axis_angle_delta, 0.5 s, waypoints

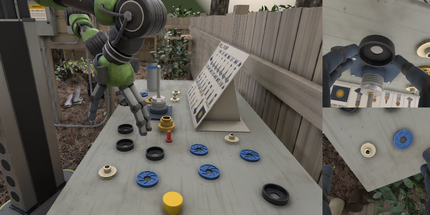R 600 -221 145, 0 0 -100, 100 0 0, 126, tips 0 -75 146, 12 74 147, -12 74 147. L 412 102 67, 35 12 -93, -49 87 -8, 53, tips 0 32 145, 12 -33 148, -12 -42 147. Base. Camera 887 -604 365, -39 84 -37, 91 42 1

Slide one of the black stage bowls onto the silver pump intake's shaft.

right position: -0.1 0.0 0.0; rotation: -0.30 -0.96 0.01 0.1
left position: 2.0 0.0 10.7; rotation: -0.03 -0.02 -1.00 13.8; gripper: 3.8; thumb: 0.0 -0.4 0.0; index: 0.0 0.6 -0.1; middle: 0.0 0.0 0.0
